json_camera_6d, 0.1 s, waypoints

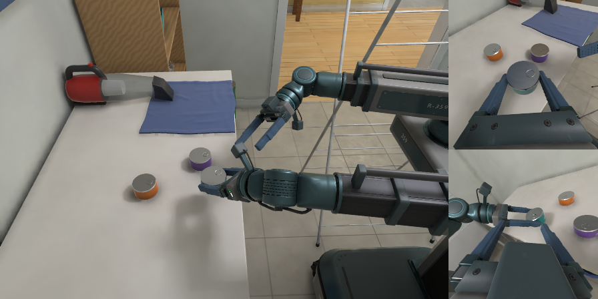R 63 -15 787, -64 71 -30, -49 -8 87, 80. L -25 76 794, -55 2 83, 72 -49 49, 65. Camera 696, -2 -72 -70
{"right": {"position": [0.063, -0.015, 0.787], "rotation": [-0.592, -0.699, -0.402, -0.493, -0.080, 0.866], "gripper": 0.080}, "left": {"position": [-0.025, 0.076, 0.794], "rotation": [-0.417, -0.871, -0.259, 0.723, -0.491, 0.486], "gripper": 0.065}}

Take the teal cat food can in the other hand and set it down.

{"right": {"position": [0.062, -0.041, 0.762], "rotation": [-0.603, -0.686, -0.407, -0.486, -0.089, 0.869], "gripper": 0.080}, "left": {"position": [-0.026, 0.049, 0.767], "rotation": [-0.423, -0.872, -0.247, 0.726, -0.489, 0.483], "gripper": 0.055}}
